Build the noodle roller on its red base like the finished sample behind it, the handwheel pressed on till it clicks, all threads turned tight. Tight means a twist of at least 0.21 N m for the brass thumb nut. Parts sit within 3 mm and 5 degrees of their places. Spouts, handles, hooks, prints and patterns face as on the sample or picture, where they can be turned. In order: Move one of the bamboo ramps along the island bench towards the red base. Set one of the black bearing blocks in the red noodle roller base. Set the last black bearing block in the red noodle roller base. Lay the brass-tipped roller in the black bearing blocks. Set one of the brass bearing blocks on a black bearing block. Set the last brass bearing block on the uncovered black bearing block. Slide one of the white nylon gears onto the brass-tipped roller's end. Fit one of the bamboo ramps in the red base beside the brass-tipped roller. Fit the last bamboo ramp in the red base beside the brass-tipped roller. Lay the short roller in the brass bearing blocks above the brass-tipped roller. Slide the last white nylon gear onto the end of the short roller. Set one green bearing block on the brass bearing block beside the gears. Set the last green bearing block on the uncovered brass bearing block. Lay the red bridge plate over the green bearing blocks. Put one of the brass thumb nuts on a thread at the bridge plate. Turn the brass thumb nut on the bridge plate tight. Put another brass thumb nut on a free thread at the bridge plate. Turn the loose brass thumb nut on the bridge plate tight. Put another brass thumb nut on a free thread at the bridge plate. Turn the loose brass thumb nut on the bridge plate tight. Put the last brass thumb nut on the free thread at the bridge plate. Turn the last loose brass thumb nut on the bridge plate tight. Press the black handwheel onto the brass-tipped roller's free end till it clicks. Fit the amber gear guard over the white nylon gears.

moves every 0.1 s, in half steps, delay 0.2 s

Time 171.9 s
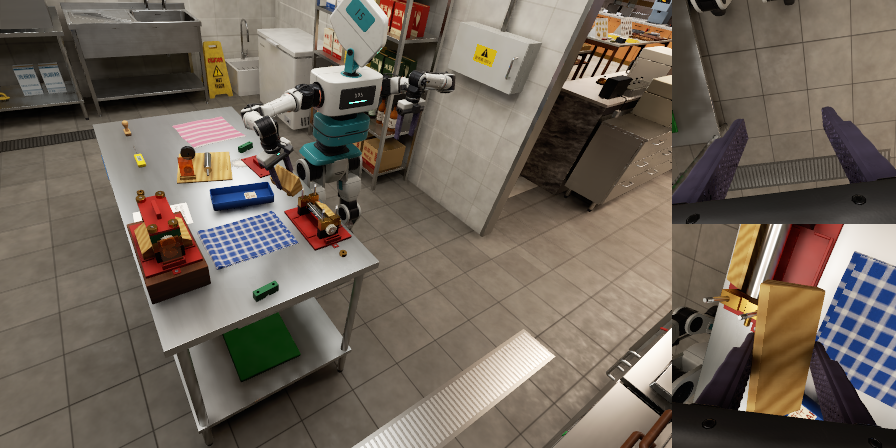C539 R477701553528593522429536439054e437661607 L602687649500600500585500553080e652638702

R561556473505520496500
R534586484502510496500
R513602494500504497500
R502602499
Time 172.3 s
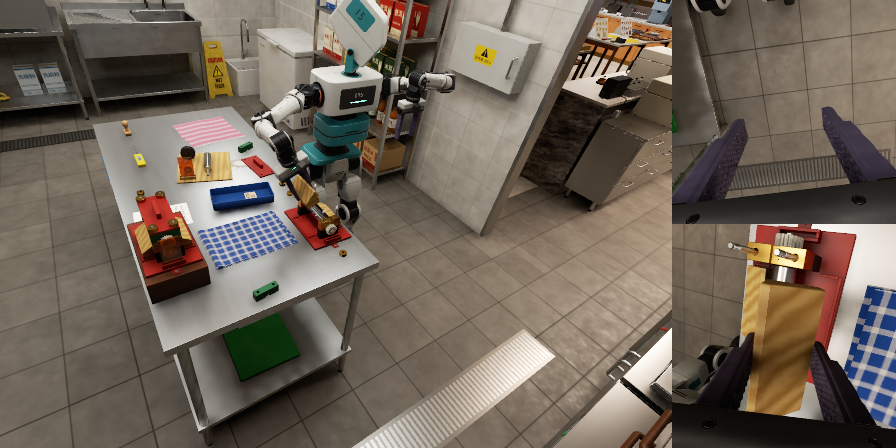C539 R491713547535591522422541453054e445666603 L602687649500600500585500553080e652638702

R499584498
R500560500
R498530501
R498508501
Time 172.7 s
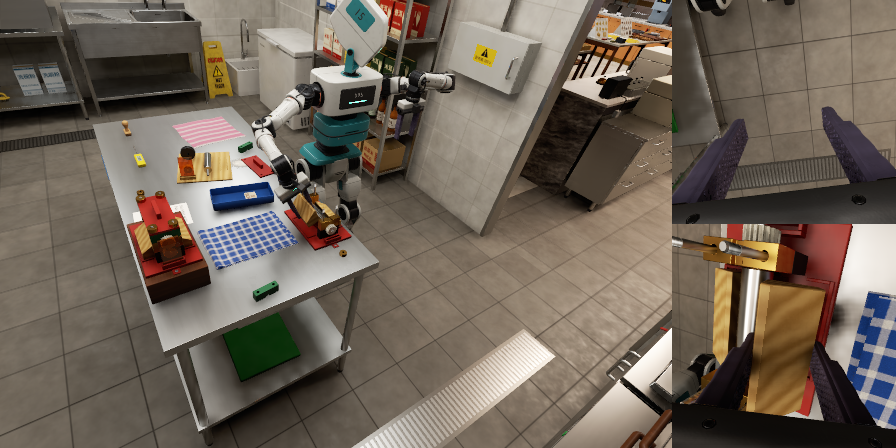C539 R492732547535591521422541453054e444672604 L602687649500600500585500553080e652638702

hold
hold
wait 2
R500496500
hold
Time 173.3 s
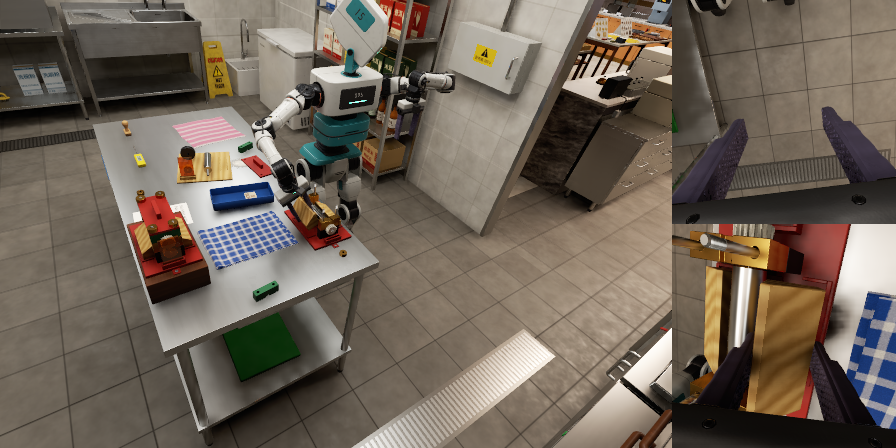C539 R492733547535591521422541453054e444673604 L602687649500600500585500553080e652638702

hold
hold
R503510500503500503500
R504520502507500505500
R504522502507500505500
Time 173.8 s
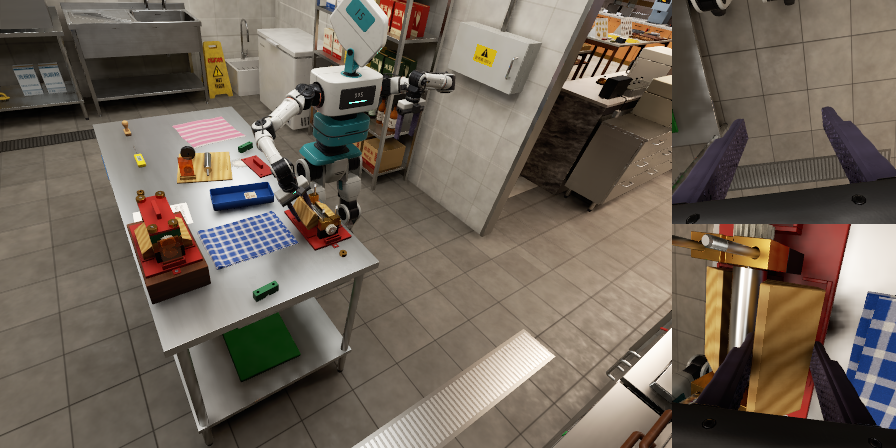C539 R492733547535591521422541453054e444673604 L602687649500600500585500553080e652638702

R503520500504500505500
R503516500
R500512500
R499508498
